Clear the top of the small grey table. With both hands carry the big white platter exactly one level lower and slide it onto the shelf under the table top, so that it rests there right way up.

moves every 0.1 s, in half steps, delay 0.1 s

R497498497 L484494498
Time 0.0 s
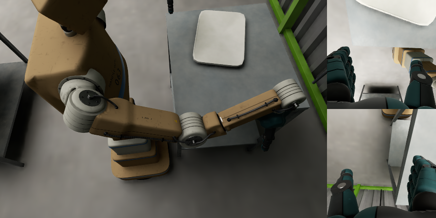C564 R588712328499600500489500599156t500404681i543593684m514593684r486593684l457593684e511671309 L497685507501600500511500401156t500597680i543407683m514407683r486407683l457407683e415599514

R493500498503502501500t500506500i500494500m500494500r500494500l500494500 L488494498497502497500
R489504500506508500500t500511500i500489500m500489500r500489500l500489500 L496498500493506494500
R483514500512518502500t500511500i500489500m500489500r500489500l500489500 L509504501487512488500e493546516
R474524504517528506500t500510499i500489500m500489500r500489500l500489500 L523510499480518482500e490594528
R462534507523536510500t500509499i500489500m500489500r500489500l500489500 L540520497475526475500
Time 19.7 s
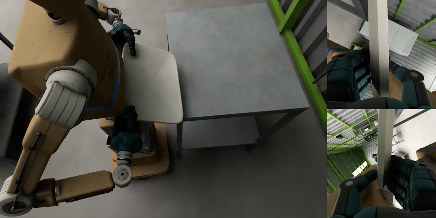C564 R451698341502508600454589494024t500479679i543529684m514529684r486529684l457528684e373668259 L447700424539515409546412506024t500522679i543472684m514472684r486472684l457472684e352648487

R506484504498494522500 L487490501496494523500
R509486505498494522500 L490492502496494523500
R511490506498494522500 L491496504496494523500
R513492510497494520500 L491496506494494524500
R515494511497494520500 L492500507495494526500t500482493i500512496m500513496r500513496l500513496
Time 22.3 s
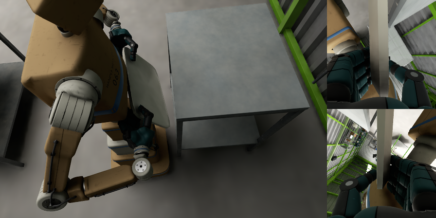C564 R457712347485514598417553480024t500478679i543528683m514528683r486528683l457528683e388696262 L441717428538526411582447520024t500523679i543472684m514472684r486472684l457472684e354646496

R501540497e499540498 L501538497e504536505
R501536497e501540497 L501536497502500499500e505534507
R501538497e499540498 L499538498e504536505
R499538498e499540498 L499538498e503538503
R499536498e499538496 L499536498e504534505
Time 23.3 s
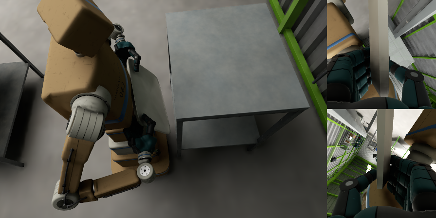C564 R457735347485514598417553480024t500478680i543528683m514528683r486528683l457528683e388719262 L441740428538526411583447520024t500523679i543472684m514472684r486472684l457472684e354669496

R499538498e500540496 L499538498e507534506
R499538498e500540496 L501538497e507536506
R501538497e501540497 L501538497e506536504
R501540497e500542500 L501540497e503540501
R501538497e501540497 L499538498e507534506
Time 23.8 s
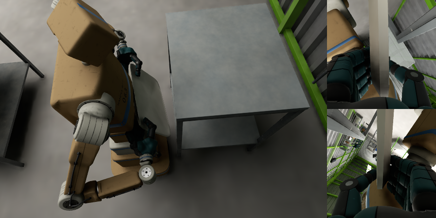C564 R457746347485514598417553480024t500478680i543528683m514528683r486528683l457528683e388728262 L441751428538526411583447520024t500523679i543472684m514472684r486472684l457472683e355678496

R499540498e501540497 L499538498502500499500e506536504
R499538498e499540498 L499538498e506536504
R499536498e501538497 L501538497e506534504
R501536497e502538495 L501538497e507534506
R502538499e501540497 L499538498e507534506
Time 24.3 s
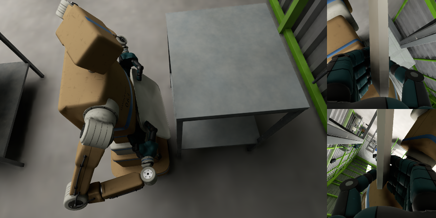C564 R457757347485514598417553480024t500478680i543528683m514528683r486528683l457528683e388739262 L441763428538526411583448520024t500523679i543472684m514472684r486472684l457472683e355689496

R500538500e501540497 L500538500e507534506
R499536498e500538496 L499536498e509530507
R499538498e502538495 L501538497e509532507
R501536497e503536492 L501534497e513526510
R501528497e504532488 L501528497e517516517
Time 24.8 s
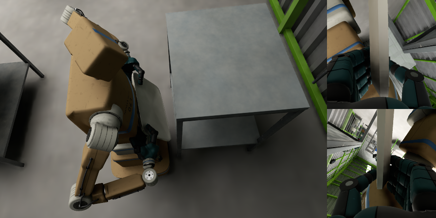C564 R457769347485514598417553480024t500478680i543528683m514528683r486528683l457528683e388750261 L441774428538526411583448520024t500523679i543472684m514472684r486472684l457472683e356699497

R501520497e503524486 L499520498e517508517
R499512498e500518494 L499512498e507512508
R499504498e500510500 L499504498e503510501
Re499504503 Le500506500
Lt500484495i500512496m500513496r500513496l500513496
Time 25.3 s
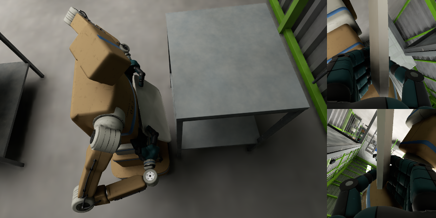C564 R457773347485514598417553480024t500478680i543528683m514528683r486528683l457528683e389755259 L442779428538526411583448520024t500523679i543472684m514472684r486472684l457472683e359703498

hold
hold
R501502508 L498500507
R501508519502498495500 L494506517503498497500
R502516538503494492500 L487514533504496494500
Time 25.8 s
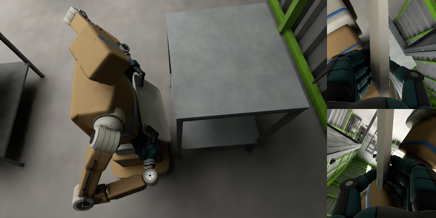C564 R457774348485514598417553480024t500478680i543528683m514528683r486528683l457528683e388756261 L441779429539526412583447520024t500523679i543473683m514473683r486473683l457473683e359703499

R504526552504492490500 L482522548505494491500
R506534564506490487500 L479528560506492489500
R508538570506488483500 L477532563507490486500
R512538568506488478500 L480532559510490481500
R514536561509490475500 L485528555510490477500
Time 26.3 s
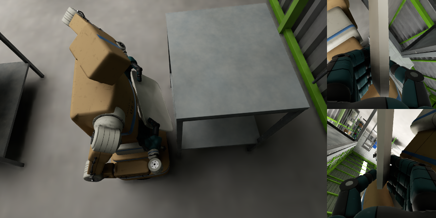C564 R458783364479511597424561477024t500478680i543528683m514528683r486528683l457528683e390773293 L436787444547526416576440524024t500523679i543473683m514473683r486473683l457473683e357703497

R512528547510490470500 L492520540511492474500
R513520532511492468500 L498516527513494473500
R515512516511496468500 L505508513514496471500
R514508507511498468500 L511504506514498471500
R514504503511500468500 L516498502512500471500
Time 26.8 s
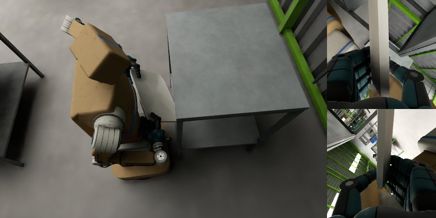C564 R462790374475508596442578478024t500478680i543528683m514528683r486528683l457528683e397778313 L436793453558521421558422522024t500523680i543473683m514473683r486473683l457473683e352710490

R513502501511500468500 L519496503512502471500
R514498499511502468500 L522494502512504471500
R516494496513504467500 L528492500513504469500
R517490493511506468500 L534486499513506469500
R517484495510508466500 L539482500512506471500
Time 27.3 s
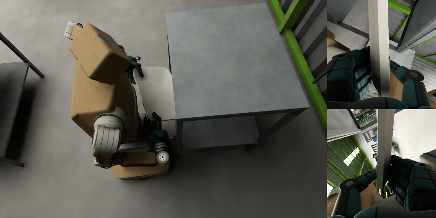C564 R466791375478505598463592487024t500478680i543528683m514528683r486528683l457528683e399779312 L442792454561513422537408513024t500523680i543473683m514473683r486473683l457473683e352719488

R520480496510508466500 L544478502512508470500
R522476496511510468500 L551472504512510470500
R526468496509512468500 L560466504510512470500
R529464497507512469500 L569462505508512471500
R532458500507512469500 L574458507509512473500
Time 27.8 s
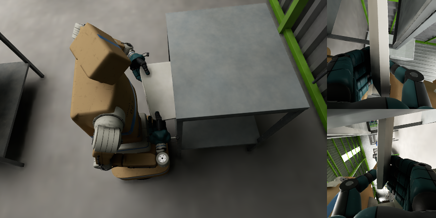C564 R474785374489502599488599497024t500478680i543528683m514528683r486528683l457528683e399779308 L458785455555504416512401504024t500523680i543473683m514473683r486473683l457473683e363727494

R533456502506514472500 L574456507508512476500
R531456503505514474500 L569456507506512476500
R527462502504512477500 L560462504505510479500
R518470502503508481500 L542470503503506486500
R511480500503504486500 L526478500503504490500
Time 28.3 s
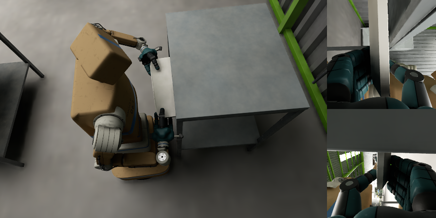C564 R481776375499500600503600500024t500478680i543528683m514528683r486528683l457528683e399779308 L474777457546499411497400500024t500523680i543473683m514473683r486473683l457473683e374732500

R504488500 L510488498
hold
R497494499 L497494497502498495500
hold
Rt500518494m500487496r500487496
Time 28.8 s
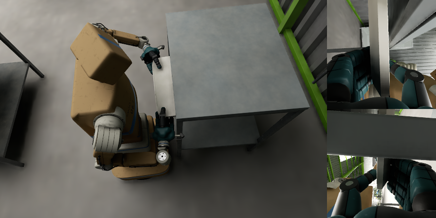C564 R483775375501500600505600500024t500478680i543528683m514528683r486528683l457528683e400779308 L476775458545498411496400500024t500523680i543473683m514473683r486473683l457473683e377734501

hold
R497500499e500506506 L501500497e503508501
R497508499e500514506 L499508496e503516501
R499516498e500522506 L499516496e503522501
R499522498e500530506 L499522496e503526503
R497530499e500536506 L499530496e503532503
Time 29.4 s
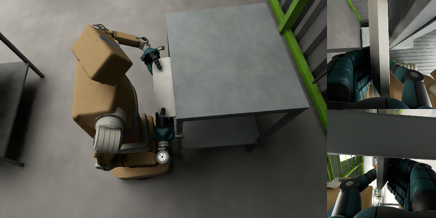C564 R482778375501500600505600500025t500478680i543528683m514528683r486528683l457528683e400781308 L476778458545498411496400500024t500523680i543473683m514473683r486473683l457473683e377736501

R497538499500500494500e500540506 L499538496e504540500
R499546498e500540506 L499544498e505548496
R499544498e500540506 L499542498e506546498
R499536498e500538506 L499536496e505536502
R497532499e500538506 L499532496e504532505
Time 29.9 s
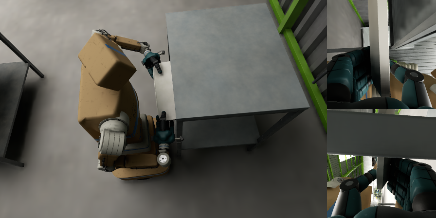C564 R482790375501500600504600500024t500478680i543528683m514528683r486528683l457528683e400791308 L477790458545498411496400500024t500523680i543473683m514473683r486473683l457473683e378747500

R497536499e500538506 L499534496e505534502
R497536499e500538506 L499534498e505536502
R500534500e502538506 L499532498e505534502
R500532500e502538506 L499532496e506532504
R499532498e501538504 L499532496e504530505
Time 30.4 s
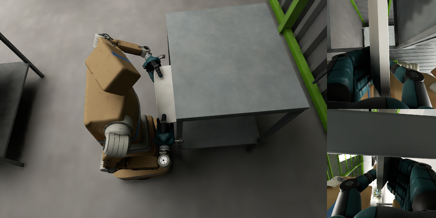C564 R482801375501500600504600500024t500478680i543528683m514528683r486528683l457528683e400801308 L476801458545498411496400500024t500523680i543473683m514473683r486473683l457473683e379756501

R497532499e500538504 L499532496e506532504
R497536499e500538506 L499536496e505536502
R499538498e500538504 L499536498e506536504
R500536500e501538504 L499534498e506532504
R500532500e501538504 L499532498e507530506
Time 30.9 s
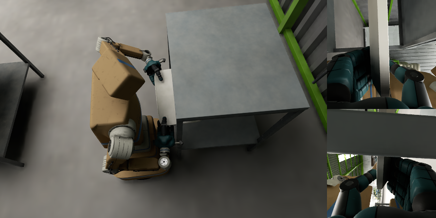C564 R482812375501500600504600500025t500478680i543528683m514528683r486528683l457528683e400811308 L476812458545498411496400500024t500523680i543473683m514473683r486473683l457473683e381765502

R497532499e500538504 L499532496e507530506
R497536499e500538504 L499534496e508534503
R499536498e500536504 L499534496e508532503
R499534498e501536504 L499532498e509530505
R499534498e501536504 L499534498e508532503
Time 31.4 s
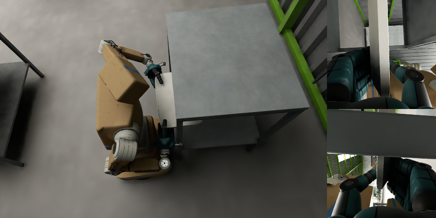C564 R482822375501500600504600500024t500478680i543528683m514528683r486528683l457528683e400821307 L476823458545498411496400500024t500523680i543473683m514473683r486473683l457473683e382773503

R497534499e500536504 L499532498e509530505
R497534499e500536504 L499532498e509530505
R499532498e501536504 L499532496e509528505
R499534498e501536502 L499534496e509530505
R500534500e501536504 L499532498e510530504
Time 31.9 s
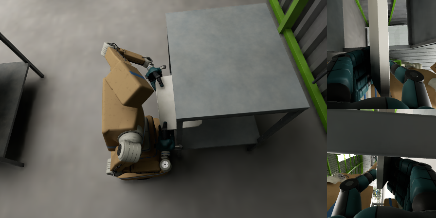C564 R482833375501500600504600500024t500478680i543528683m514528683r486528683l457528683e400830307 L476833458545498411496400500024t500523680i543473683m514473683r486473683l457473683e384781504

R500534500e501534504 L499532498e510530504
R500532500e501534504 L499532498e510528504
R499532498e501534502 L499532496e510528504
R499530498e501534502 L499530498e511528506
R497528499501500491500e501534502 L501526497e514522507
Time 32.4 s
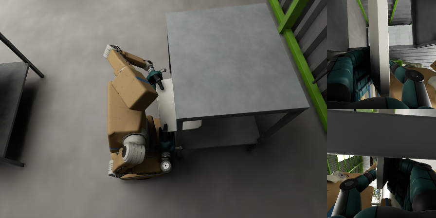C564 R482843375501500600504600500024t500478680i543528683m514528683r486528683l457528683e400839306 L476843457545498411496400500024t500523680i543473683m514473683r486473683l457473683e387788505

R498520501e501534502 L501520497e518512512
R500512500e501526502 L499510498e513506510
Re501514504 L499502498e506510504
R497496499501500491500 L499496496502498493500e499510496
hold
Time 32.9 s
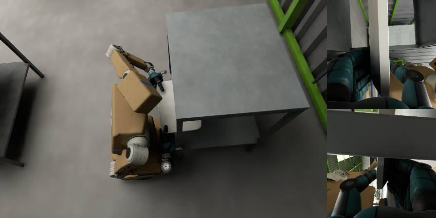C564 R483849375501500600505600500025t500478680i543528683m514528683r486528683l457528683e400846306 L477849458545498411496400500024t500523680i543473683m514473683r486473683l457473683e390790508

hold
R500496500
R504498500500500494500 L504496499503500497500
R507502502500500496500 L508500499504500499500
R509514501501500497500 L510512498504500500500
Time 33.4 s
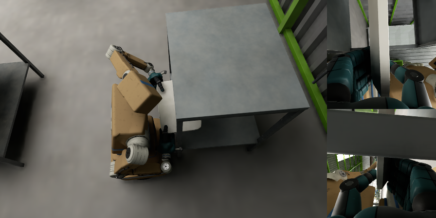C564 R483849375501500600505600500024t500478680i543528683m514528683r486528683l457528683e401846306 L477849458545498411496400500024t500523680i543473683m514473683r486473683l457473683e390791508

R509530501501502497500 L510528498503498501500
R506550500 L507548497
R502564499 L501562497502500495500
R500570500499500492500 L499570498
R500572500 L499572498
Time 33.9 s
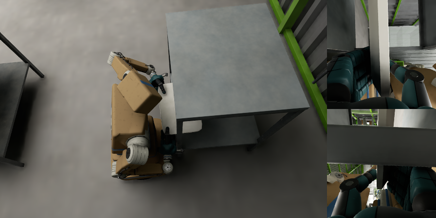C564 R485860375501499600502600501025t500478680i543528683m514528683r486528683l457528683e403848306 L479860458545499411498400500024t500523680i543473683m514473683r486473683l457473683e389805501

R499572498 L499572496
R497572499 L500570496
R498570501 L501568497
R500570500 L499570498
R500570500 L499570498
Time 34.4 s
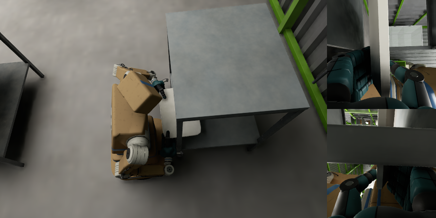C564 R485881375501499600503600501025t500478680i543528683m514528683r486528683l457528683e408850306 L479880458545498411498400501024t500523680i543473683m514473683r486473683l457473683e394826490

R498570501 L499570498
R500570500 L499568498504500494500
R500568500 L499568498
R500560500 L501558497
R498550501 L499548498
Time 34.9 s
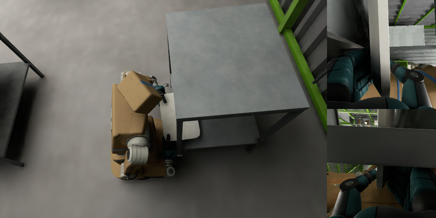C564 R485901375501499600503600501025t500478680i543528683m514528683r486528683l457528683e417854305 L479901458545498411497400501024t500523680i543473683m514473683r486473683l457473683e406840482

R500536500 L499536498
R500526500 L499526498
R501518502 L501516497
R499512503 L499510498
R499506503 L500506500
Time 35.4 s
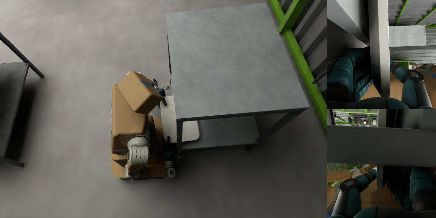C564 R485912375501499600502600501025t500478680i543528683m514528683r486528683l457528683e424856305 L479912457545499411497400500024t500523680i543473683m514473683r486473683l457473683e418846478

R499504503499500498500t500514496i500490497m500490497r500490497l500491498 L500504500500500500500t500488496i500509497m500510497r500510497l500510497
R501500502t500505499i500497499m500497499r500497499l500497499 Lt500496499i500503499m500503499r500503499l500503499
R501498502499500498500t500499500i500501500m500501500r500501500l500501500 L499496498502500499500t500501500i500499500m500499500r500499500l500499500
R499498503t500499500i500502500m500502500r500502500l500502500 Lt500501500i500499500m500499500r500499500l500499500
R499500503498500501500t500498500i500502500m500502500r500502500l500502500 L497498499503500501500t500502500i500498500m500498500r500498500l500498500
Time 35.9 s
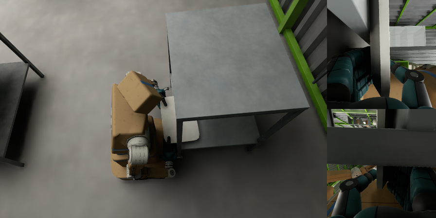C564 R485914375501499600501600501026t500477680i543529684m514529684r486529684l457529684e425857305 L479914457545498411499400501026t500524680i543472684m514472684r486472684l457472684e422847478

Rt500498500i500502500m500502500r500502500l500502500 Lt500503500i500498500m500498500r500498500l500498500
Rt500493500i500506500m500505500r500505500l500505500 L498500501501500504500t500508500i500494500m500494500r500495500l500495500
R497500499t500483499i500510500m500510500r500510500l500510500 Lt500516500i500490500m500490500r500490500l500490500
R497500499501500502500t500483499i500508500m500508500r500508500l500508500 Lt500514500i500493500m500493500r500493500l500493500
Rt500489500i500503500m500503500r500503500l500503500 Lt500509500i500497500m500497500r500497500l500497500
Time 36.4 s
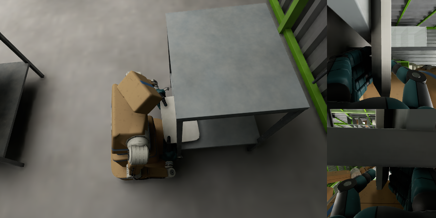C564 R485914375501500600501600500039t500470680i543535684m514535684r486535684l457535684e425857305 L479914457545500411500400501039t500531680i543466684m514466684r486466684l457466684e421847478

R499496498500500500500t500495500i500499500m500499500r500499500l500499500 L498496501
Lt500502500
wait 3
L500496500
hold
hold
L500494500
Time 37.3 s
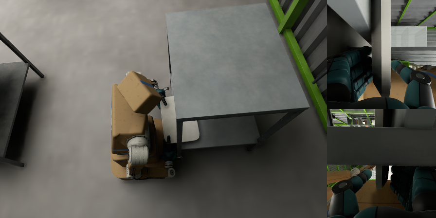C564 R485914375501500600500600500052t500460680i543538684m514538684r486538684l457538684e425857305 L479914458545500411500400500052t500540680i543462684m514462684r486462684l457462684e421846478

hold
L500496500
R500498496 L497498497498500501500
R500498489 L489496494496500501500
R502498478 L473496487492500507500
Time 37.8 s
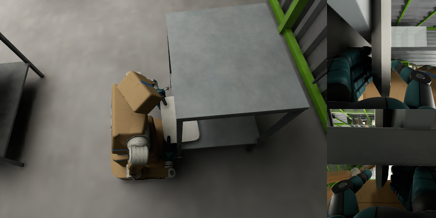C564 R485914374501500600500600500052t500460680i543538684m514538684r486538684l457538684e425857305 L479914457545499411501400501052t500540680i543462684m514462684r486462684l457462684e421846478

R502496462 L457496478485500512500
R501496448 L448494471482500516500
R499498442 L446492466480500521500
R495498439 L446488461478500521500
R494498440 L453486458480500521500
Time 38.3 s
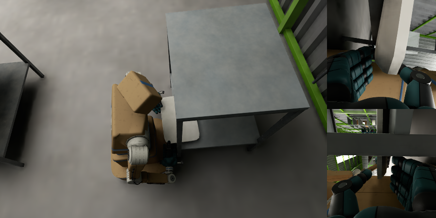C564 R485914363501500600500600500052t500460680i543538684m514538684r486538684l457538684e426856297 L467913451546493411515402516052t500540680i543462684m514462684r486462684l457462684e414847474

R488498442 L464482458481500523500
R484498444 L470478458483500522500
R482498445 L477476458483500522500
R482496449 L482474460483500522500
R482496460 L490472463483500522500
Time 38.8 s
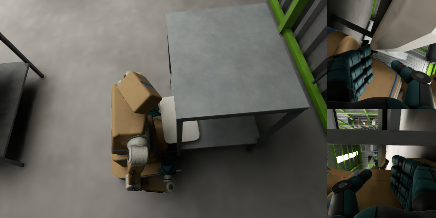C564 R481914346501500600500600500052t500460680i543538684m514538684r486538684l457538684e425853286 L458908438548487413536413533052t500540680i543462684m514462684r486462684l457462684e397844466

R487498473 L495472465484500524500
R492498486 L499472470483500522500
L502474473483498522500
L506476476485498521500
R500498500 L508480482485500521500
